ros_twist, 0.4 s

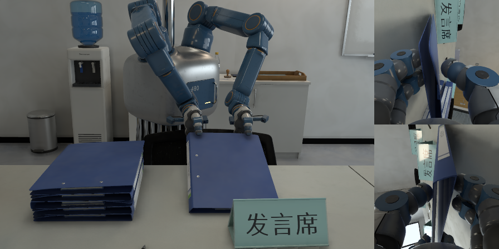R 427 -301 861, 77 -57 -29, -21 21 -96, 22, tips 0 -16 116, 15 27 117, -15 31 117. L 539 -190 861, 68 -67 -30, 21 -21 96, 18, tips 0 17 116, 15 -24 117, -15 -24 118. Camera 1114 -1095 1201, -65 70 -28, 73 68 2

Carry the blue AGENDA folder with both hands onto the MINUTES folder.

right_twist: {linear: {x: 0.000, y: 0.000, z: 0.000}, angular: {x: 0.00, y: 0.00, z: 0.00}}
right_gripper: {position: 0.014}
right_thumb: {thumb_x: 0.000, thumb_y: 0.015, thumb_z: -0.008}
right_index: {index_x: 0.000, index_y: -0.009, index_z: -0.003}
right_middle: {middle_x: 0.000, middle_y: -0.008, middle_z: -0.002}
left_twist: {linear: {x: 0.000, y: 0.000, z: 0.000}, angular: {x: 0.00, y: 0.00, z: 0.00}}
left_gripper: {position: 0.009}
left_thumb: {thumb_x: 0.000, thumb_y: -0.013, thumb_z: -0.002}
left_index: {index_x: 0.000, index_y: 0.000, index_z: 0.000}
left_middle: {middle_x: 0.000, middle_y: 0.000, middle_z: 0.000}
